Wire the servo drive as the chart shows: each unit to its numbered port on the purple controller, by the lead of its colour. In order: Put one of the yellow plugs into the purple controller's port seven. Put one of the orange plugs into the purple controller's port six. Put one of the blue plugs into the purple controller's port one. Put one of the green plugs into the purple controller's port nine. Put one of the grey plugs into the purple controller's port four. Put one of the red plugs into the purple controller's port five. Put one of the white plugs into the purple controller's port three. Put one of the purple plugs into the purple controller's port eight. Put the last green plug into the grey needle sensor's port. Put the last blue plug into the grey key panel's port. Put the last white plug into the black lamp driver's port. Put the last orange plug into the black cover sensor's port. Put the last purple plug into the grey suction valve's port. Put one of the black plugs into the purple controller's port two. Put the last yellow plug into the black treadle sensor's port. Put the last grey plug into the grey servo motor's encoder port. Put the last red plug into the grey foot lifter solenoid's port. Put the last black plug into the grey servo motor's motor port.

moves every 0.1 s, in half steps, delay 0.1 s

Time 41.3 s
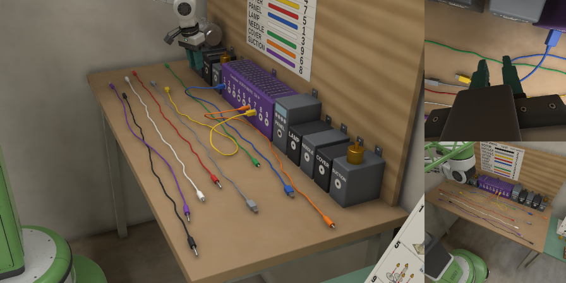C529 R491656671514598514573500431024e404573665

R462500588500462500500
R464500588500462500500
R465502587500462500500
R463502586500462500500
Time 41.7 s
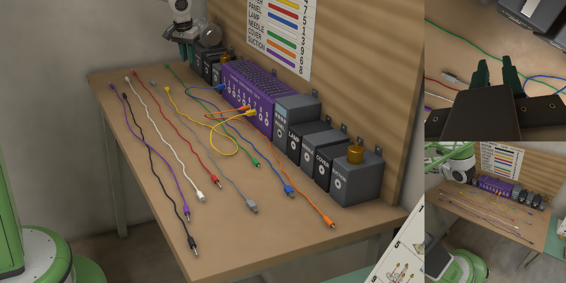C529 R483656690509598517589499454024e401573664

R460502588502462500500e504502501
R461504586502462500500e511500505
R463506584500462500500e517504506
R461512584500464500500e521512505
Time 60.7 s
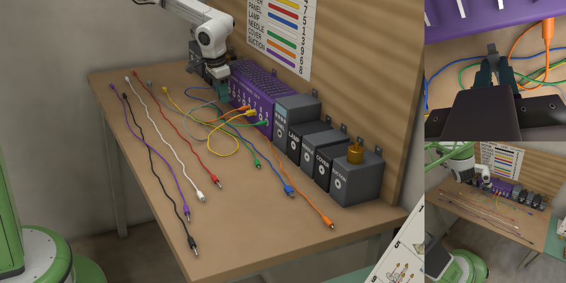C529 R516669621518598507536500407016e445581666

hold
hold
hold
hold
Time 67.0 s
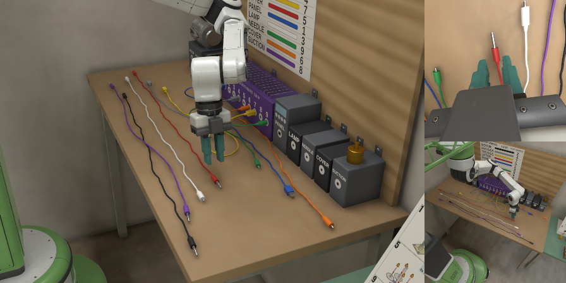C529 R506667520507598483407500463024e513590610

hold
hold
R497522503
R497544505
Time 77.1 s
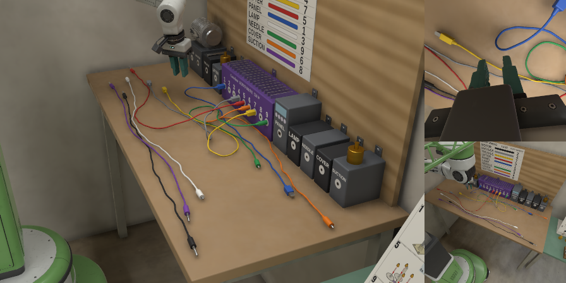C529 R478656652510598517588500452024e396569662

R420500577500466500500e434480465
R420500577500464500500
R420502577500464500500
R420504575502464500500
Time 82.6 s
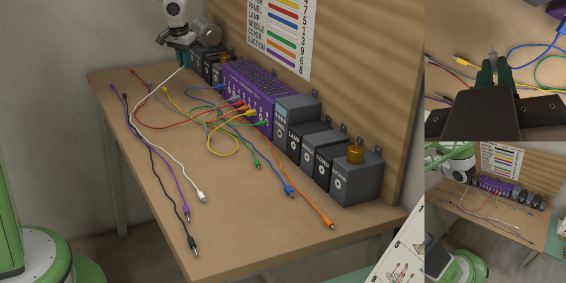C529 R483654662511598516581500442012e401566665

R562510405500536500500
R561512407500536500500
R563524417500536500500e590530509
R565536428498536500500e591532503
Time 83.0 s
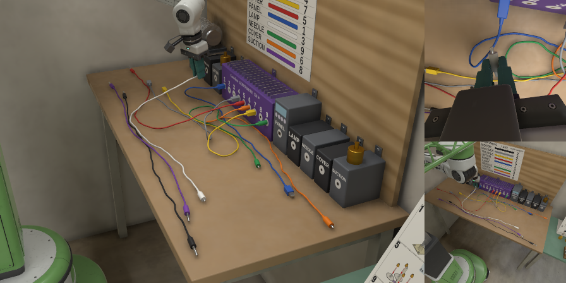C529 R496656643515598512563501422012e417571669

R564552450498536500500e584532498
R560558470500532500500e571536493
R550544488500520498500e551526493
R539524500500510498500e532516495
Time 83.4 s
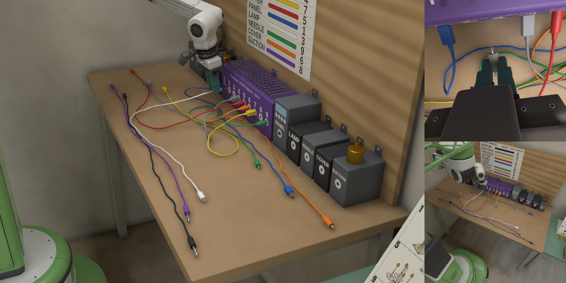C529 R509666631517598508541500409012e435578668

R521508505
hold
hold
hold
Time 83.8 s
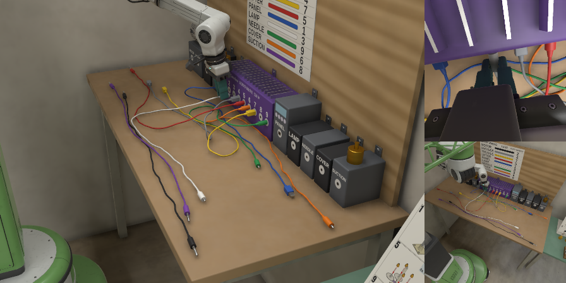C529 R515670631518598507537500407012e440580668

hold
R505498503
R513498507
R515498507
R513498505
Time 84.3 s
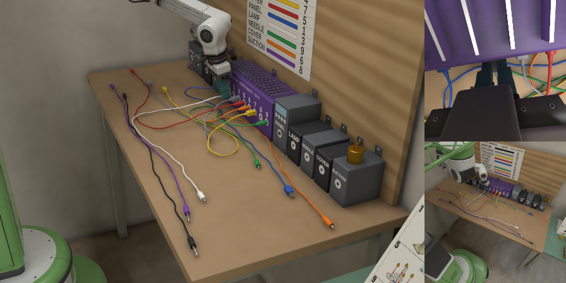C529 R516669632518598507537500407012e440580668

R517498506
R523498509503500497500
R526498512503500495500
R530498513502500492500
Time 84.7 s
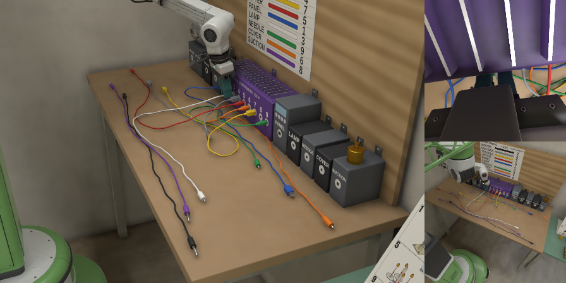C529 R519669633517598507537501407012e442580667

R524496511
hold
hold
hold
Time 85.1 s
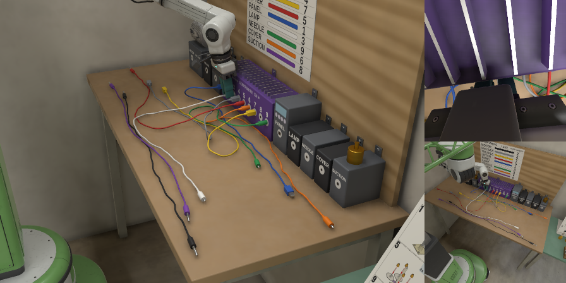C529 R519669633516598507537500407012e443580667

R509498504503500495500
R498498500503500497500
R494498499500500498500
hold
hold
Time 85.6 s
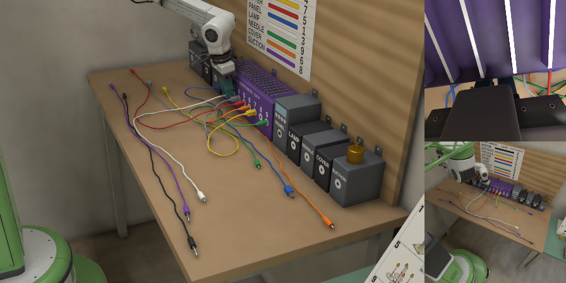C529 R519669633518598507537500407012e442580667

R496498499500500500512
hold
hold
hold
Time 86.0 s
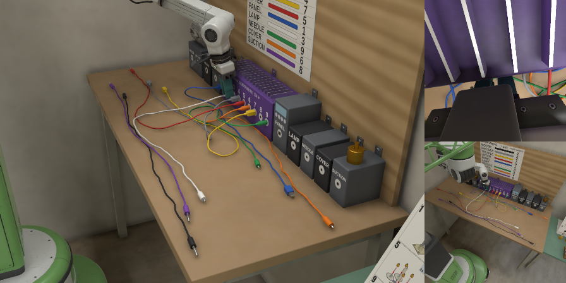C529 R519669633518598507537500407012e442580667

hold
hold
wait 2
R493480496e497482505
R482458498500498500500e488466510
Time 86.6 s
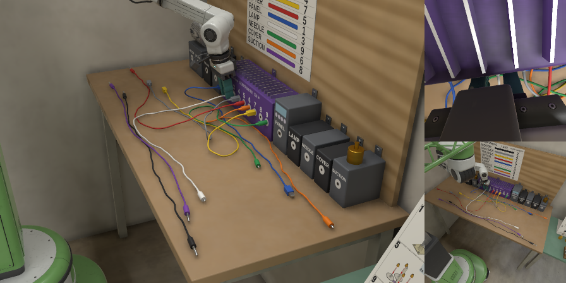C529 R519669633518598507537500407024e442580667

R460448506500488500500
R437450517500476500500
R420460528500468500500
R415472535500464500500
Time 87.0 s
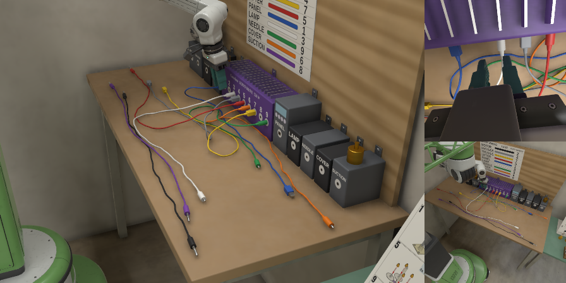C529 R511660635517598509545500411024e434574669

R413486541500462502500
R413492544500462502500e404484487
R410498548500462500500e400482480
R407500549500462500500e400486472
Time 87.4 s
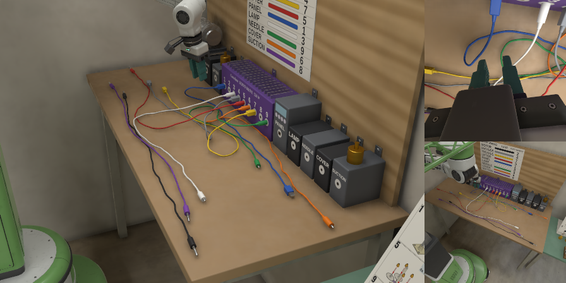C529 R493656643514598513567500426024e414570668

R407502551500462500500e403484467
R407502551500462500500
R405500549500462500500
R407500549500462502500
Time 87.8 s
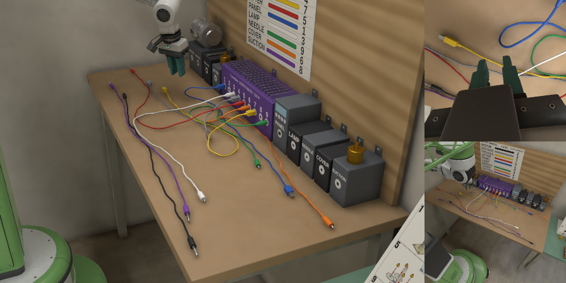C529 R473656654510598516585500447024e392567661

R407500551500462502500
R407502551500462500500e433480453
R405504549502462500500
R408506548502462500500
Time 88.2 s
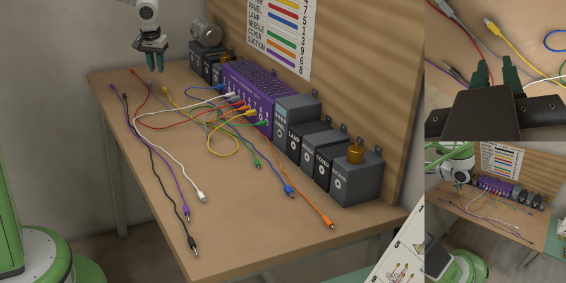C529 R454656664505598518596500473024e376563651

R408510548500462500500
R408514548500462500500
R408518546500462500500
R410522546500462500500e473508465
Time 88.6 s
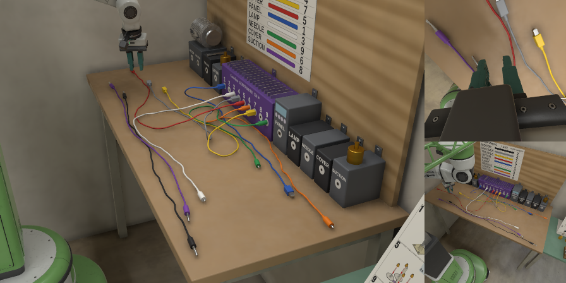C529 R434658675500598519600500500024e364562641

R411528544500462500500e480512471
R415530543500464500500e481514473
R431524534500470500500
R452518524502478500500
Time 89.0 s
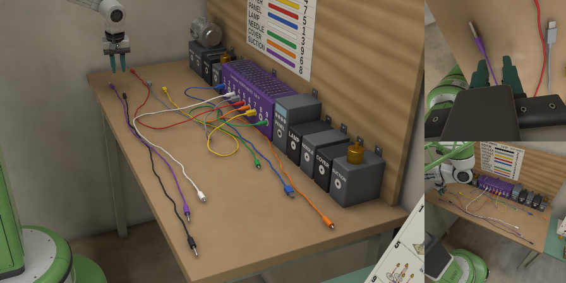C529 R415664684495598518596500528024e359565634

R475508511
R489502504
hold
hold
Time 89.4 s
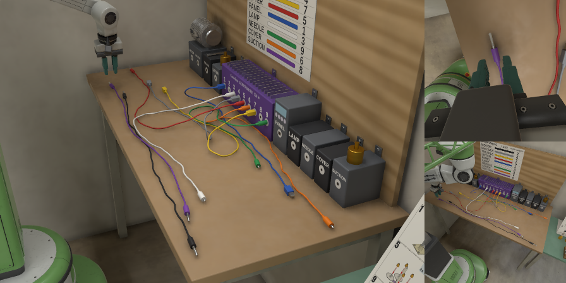C529 R409666687493598518593500537024e358567632

hold
hold
hold
R502498498
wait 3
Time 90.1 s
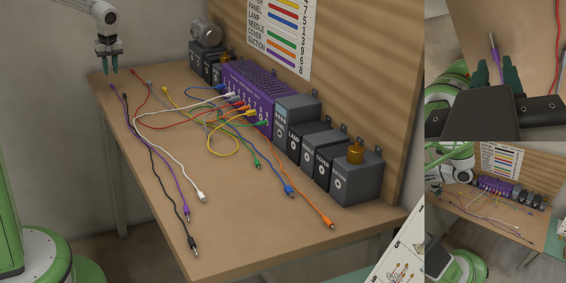C529 R409666687493598518593500537024e358566632

R503522497500494500500
R504544493500490500500
R504554493498490500500
R501548496500492500500
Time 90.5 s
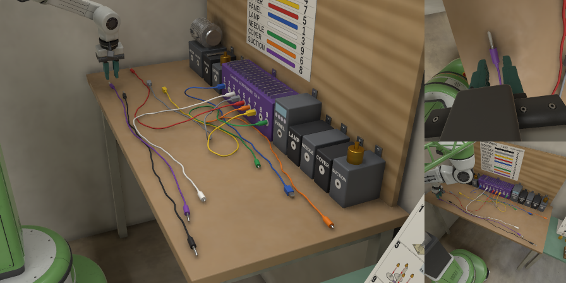C529 R409672686492598518591500541024e359570632

R503542497
R500536498e511520506
R500522500e507510506
hold
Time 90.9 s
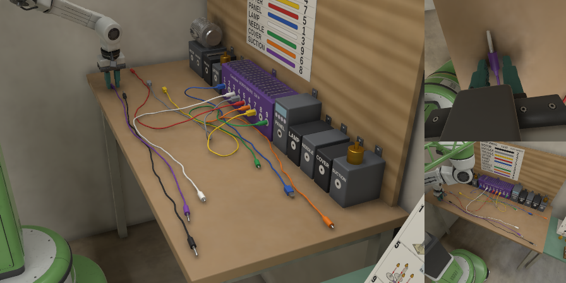C529 R410681686492598517590500543024e361577633

hold
hold
R500498500500500500476
hold
hold
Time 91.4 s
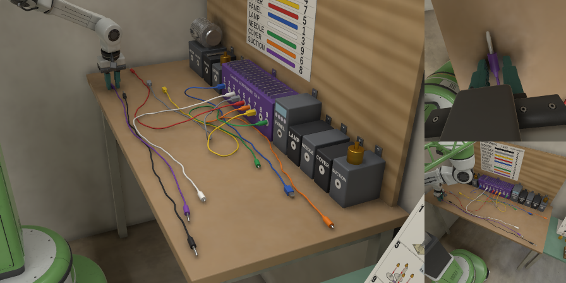C529 R410681686492598517590500543024e361577633

hold
hold
hold
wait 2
R504476499
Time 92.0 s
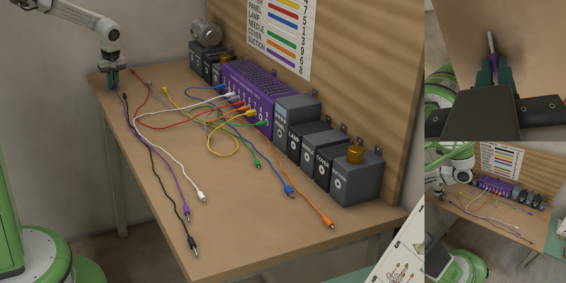C529 R410681686492598517590500543012e361577633

R515454497500502500500
R546446496500512500500
R579450495500524502500
R600454493500528502500e538474553
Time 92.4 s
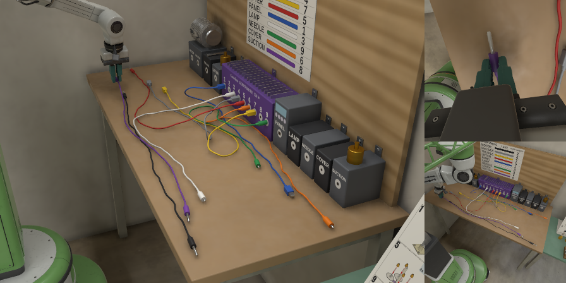C529 R416672685493598518593500538012e361573634

R603456490500528500500e543476554
R601458485498528500500e544480551
R601458479498530500500e547486547
R601462471500532500500e549488546
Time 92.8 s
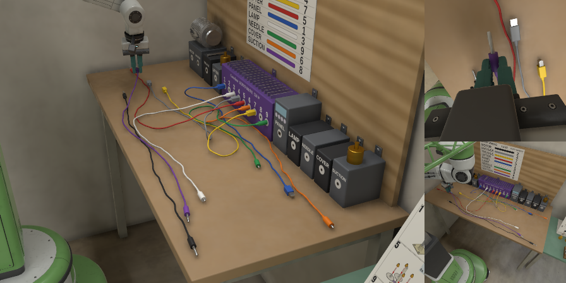C529 R438663683496598519598500518012e369568645

R600466464500532500500e552492544
R596470455500532500500e556492543
R593474447500532500500e559494541
R589478438500532500500e561496540
